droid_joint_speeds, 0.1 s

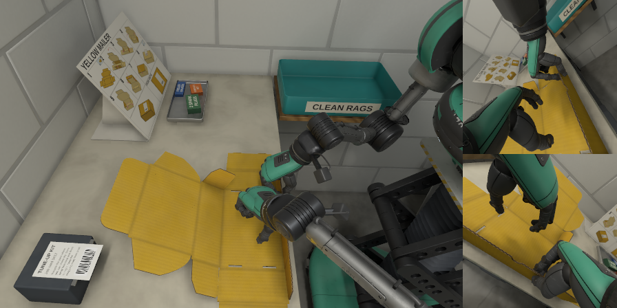R joints 21 2 -37 112 -8 -99 35, 440 -10 54, -13 -1 -99, 99 0 -13, 0, tips 15 31 123, 22 42 123, 6 43 123, -11 43 56, -22 42 51. L joints 71 54 -78 106 84 -43 -33, 498 95 90, 21 -2 -98, -24 97 -8, 61, tips 15 -7 124, 23 -84 125, 6 -82 125, -10 -41 66, -21 -39 60. Torso joints 253. Base. Camera 545 483 670, 2 -72 -69, -100 -4 2

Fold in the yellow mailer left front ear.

[0.00, 0.00, 0.01, 0.00, 0.01, 0.00, 0.00, 1.00, 0.000, 0.000, 0.000, 0.000, 0.000, 0.000, 0.000, 0.000, 0.000, 0.000, 0.000, 0.000, 0.000, 0.000, 0.000, 0.00, 0.04, 0.00, 0.07, -0.11, 0.03, 0.18, 0.41, 0.003, -0.021, -0.003, 0.000, 0.000, 0.000, 0.002, 0.014, -0.003, 0.000, 0.000, 0.000, 0.000, 0.000, 0.000, 0.000, 0.000, 0.000, 0.00]
